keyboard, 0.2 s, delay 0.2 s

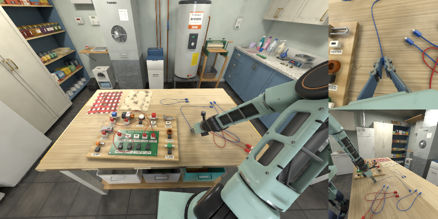R 211 650 482, -13 86 48, 97 1 25, 9. Base. Camera 675, 0 68 74, 100 0 0

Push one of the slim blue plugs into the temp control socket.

> x9
